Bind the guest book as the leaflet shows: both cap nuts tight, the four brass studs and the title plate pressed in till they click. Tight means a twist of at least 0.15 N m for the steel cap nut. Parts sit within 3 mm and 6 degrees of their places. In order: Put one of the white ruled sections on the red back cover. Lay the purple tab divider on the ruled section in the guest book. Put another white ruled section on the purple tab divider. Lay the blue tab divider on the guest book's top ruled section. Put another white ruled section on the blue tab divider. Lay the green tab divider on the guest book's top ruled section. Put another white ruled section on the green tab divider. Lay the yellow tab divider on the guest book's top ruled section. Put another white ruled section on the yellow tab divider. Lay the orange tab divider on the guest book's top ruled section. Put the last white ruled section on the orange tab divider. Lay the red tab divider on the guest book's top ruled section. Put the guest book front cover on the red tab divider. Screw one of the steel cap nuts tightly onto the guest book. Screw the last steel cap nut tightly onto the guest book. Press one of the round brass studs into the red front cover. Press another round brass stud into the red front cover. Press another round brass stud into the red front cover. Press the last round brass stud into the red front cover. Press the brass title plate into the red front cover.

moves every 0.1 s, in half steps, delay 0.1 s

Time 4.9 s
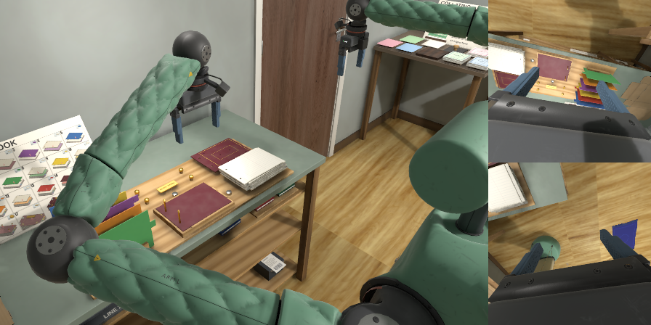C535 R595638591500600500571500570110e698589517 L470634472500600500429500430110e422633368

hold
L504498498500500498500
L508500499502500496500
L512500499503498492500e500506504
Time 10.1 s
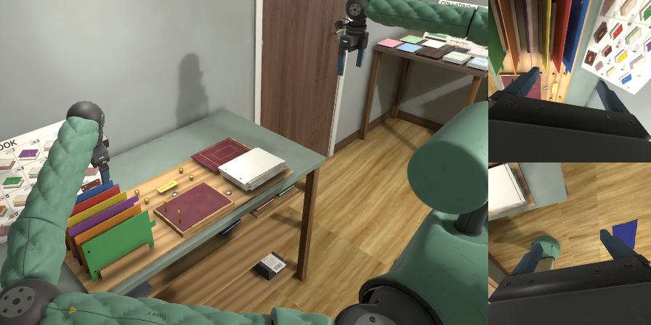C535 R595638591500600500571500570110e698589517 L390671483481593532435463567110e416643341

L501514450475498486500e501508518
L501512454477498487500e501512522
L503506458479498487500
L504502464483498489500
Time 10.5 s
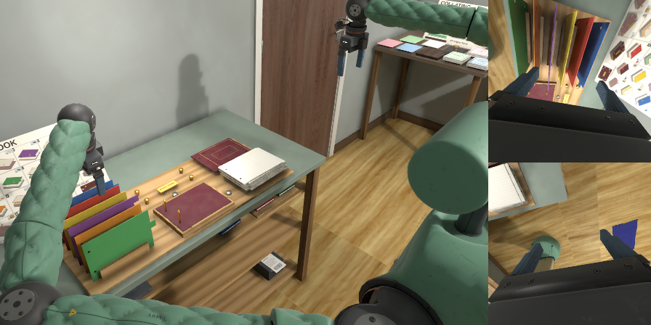C535 R595639591500600500571500570110e699589517 L390675473490598515431483570110e416645341

L502504466485500491500
L502500472488500493500
L503500478490500493500
L503500484494500494500e501510518
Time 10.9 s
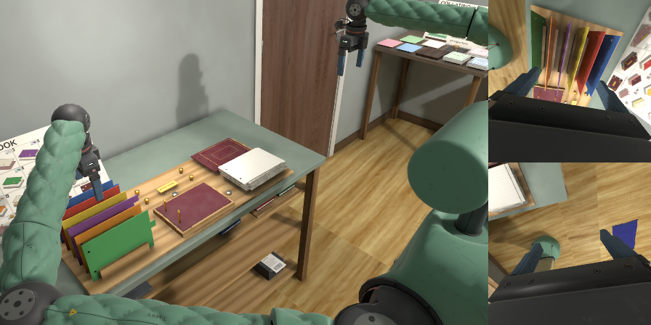C535 R595638591500600500571500570110e699589517 L391676466497600504430495571110e415645341

L501500488496500496500e501510518
Le501510516
hold
hold
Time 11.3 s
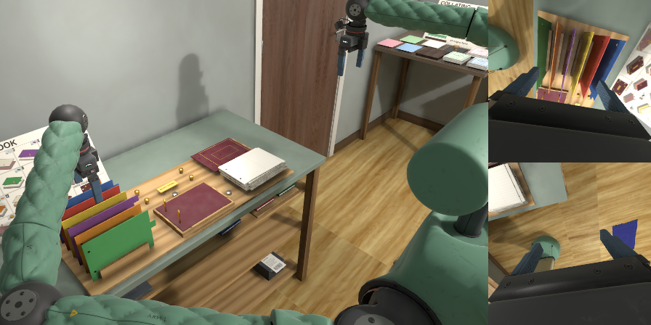C535 R595638591500600500571500570110e698589517 L391676464500600500430500571110e416646342

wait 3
L500496496
L502494494
hold
hold
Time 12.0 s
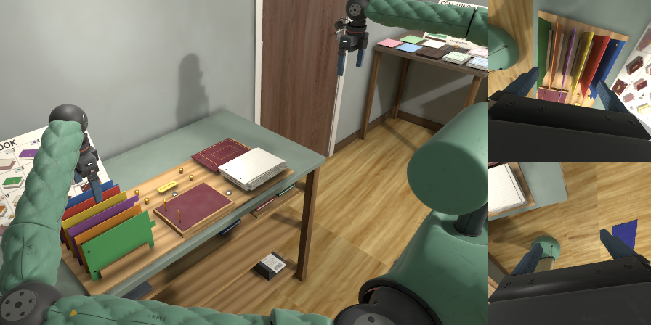C535 R595638591500600500571500570110e698589517 L391676464500600500430500571110e415646342

hold
hold
R502498498
R504498500502500500500
R508500501506500500500
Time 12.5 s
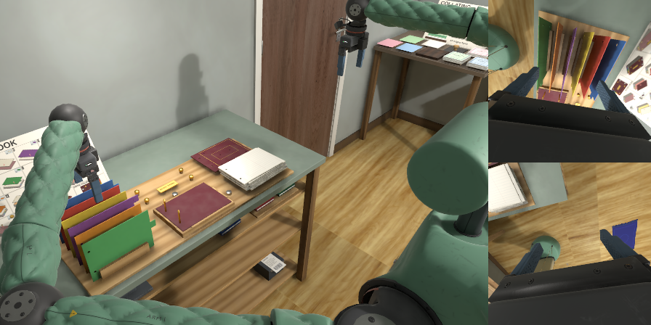C535 R595638592500600500571500570110e698589517 L391676464500600500430500571110e415645341

R512502505510500497500
R517506509512502497500
R521508513514502497500
R525510514516500497500
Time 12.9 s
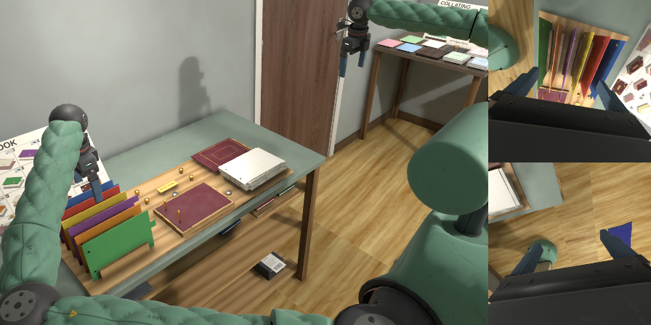C535 R597640594501600506572495569110e700590516 L391676464500600500430500571110e415645341

R527510518520500497500
R527510520524500496500
R529510522526498496500
R532510524528498496500e512504497
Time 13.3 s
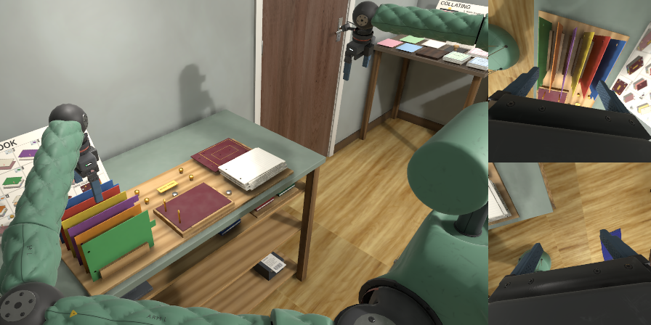C535 R603643598504598521572483568110e705593514 L391676464500600500430500571110e415645341

R532512524530498496500
R528510524532496496500
R526510524534492496500
R520506523534490498500e518516495
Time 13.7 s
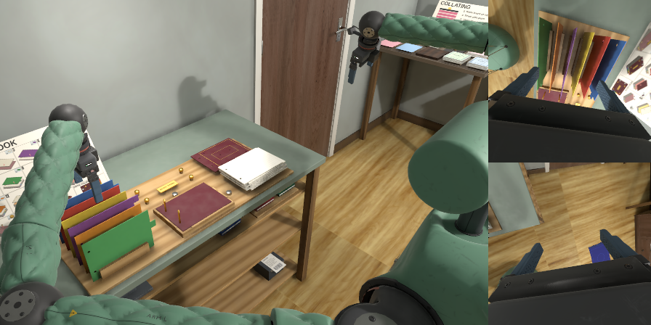C535 R609646604505591541569467564110e712597512 L391676464500600500430500571110e415645341

R515504519536490498500
R509500515538488500500
R501498510538484500500
R494498506540482499500e522530497
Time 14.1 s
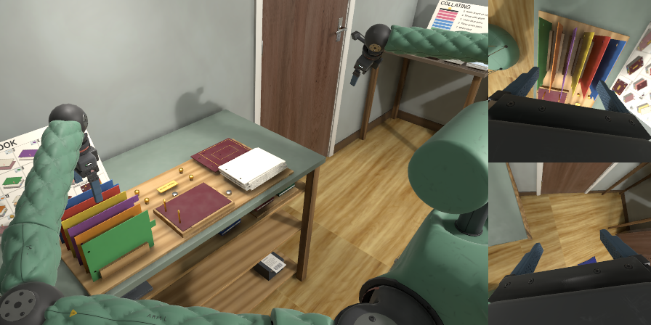C535 R611647609502578563564450559110e719603510 L391676464500600500430500571110e415645341

R496506502538482498500
R506520500532484496500
R512536499526486492500
R510544497524488492500e515556509 L500498498
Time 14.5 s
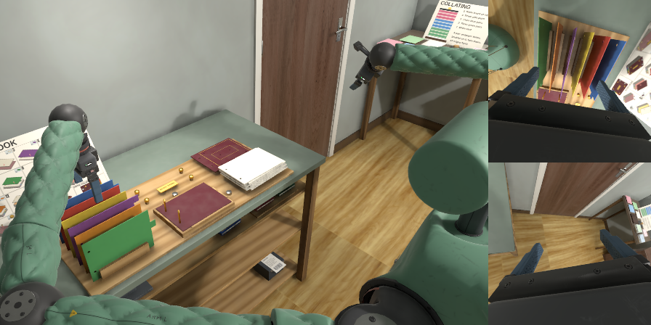C535 R611651610494560580555436553110e727613508 L391676464500600500430500571110e415645342

R499550492523486490500e513568513
R493558486519486491500e509580517
R489576481517486487500e504596524
R480590475513486485500e502608528
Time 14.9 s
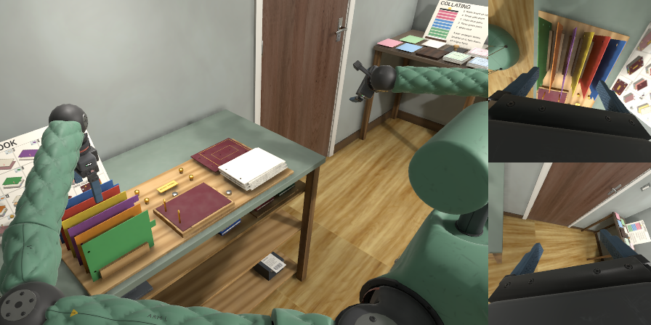C535 R611663609490548587546425547110e731624508 L391676464500600500430500571110e415645342

R470594470511484483500e492614533
R458588465513484485500e488616533
R445584455513482487500e478616535
R435576450513480487500
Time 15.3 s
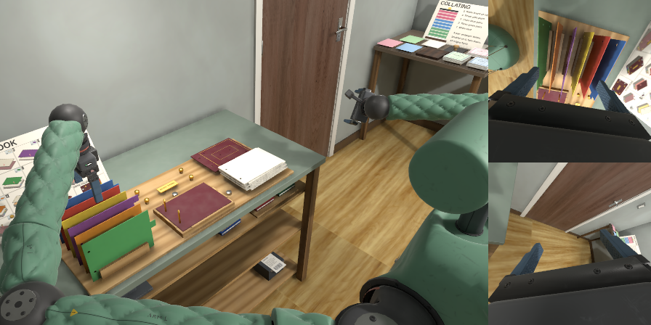C535 R604682603485542590532416544110e731640511 L391676464500600500430500571110e415645342

R424566445515478487500
R420558439515478489500e462596535
R415550431515478491500e456586535
R411540430518476493500e454578533
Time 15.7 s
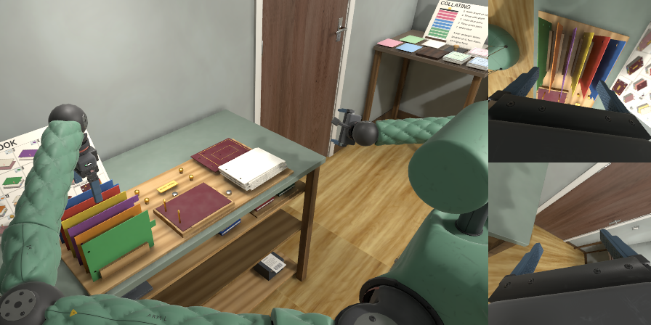C535 R588696592474534590518410539110e726658517 L391676464500600500430500571110e415645341

R405536422518474493500e444576536
R405530418518474493500e442566536
R412518417518476495500e444556532
R419512419518478497500e448552529
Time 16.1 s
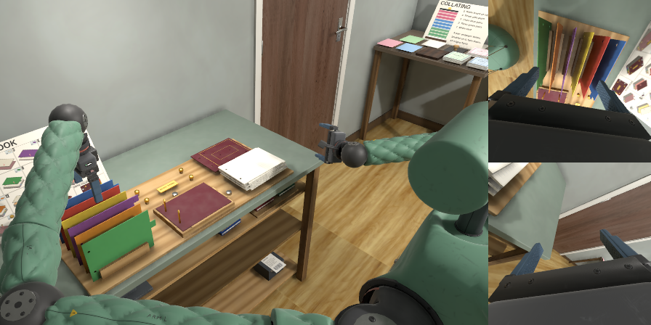C535 R570704577461525588507405530110e718671523 L391676464500600500430500571110e415645342

R420508417518476499500e444546528
R425504419518478499500e444538530
R431498420516478499500e446534526
R439496424516480499500e447528523
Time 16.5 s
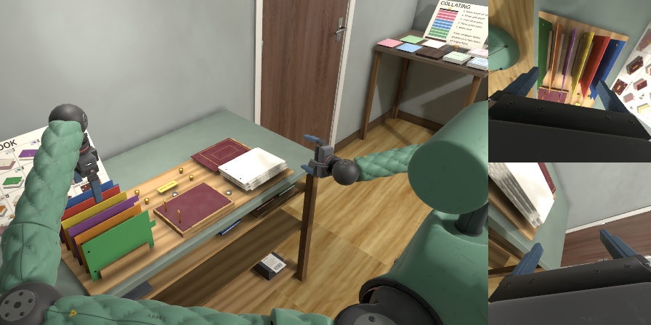C535 R554706560447515584502402519110e708678528 L391676464500600500430500571110e415645342

R445494427514482499500e451522523
R452492433514484501500e449520521
R456492439512484501500e455516519
R464492444512486501500e461512517
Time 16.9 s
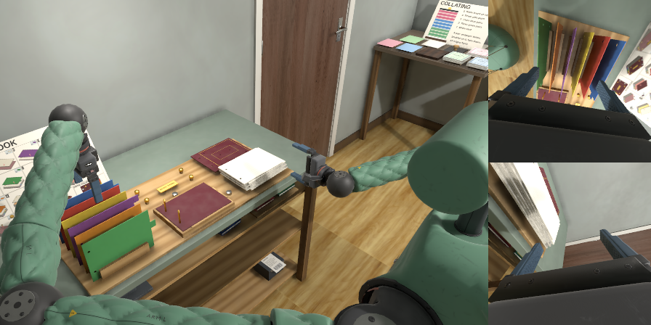C535 R542705546437507578500400509110e699682533 L391676464500600500430500571110e415645342

R471492452510488499500e467510514
R477492457508490499500e471514510
R482492465506492502500e473508510
R486494475504494502500
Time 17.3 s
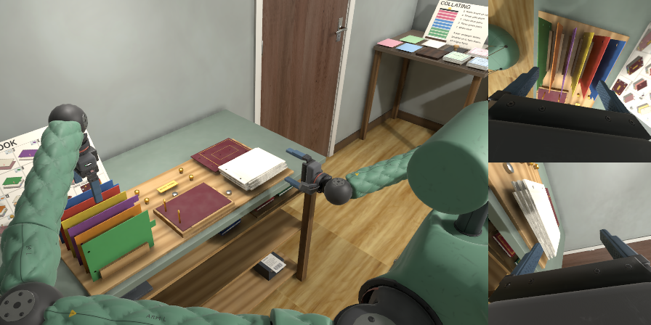C535 R537704537431502573500400502110e693684535 L391676464500600500430500571110e415645342

R491494485
R497496490502498500500
hold
hold
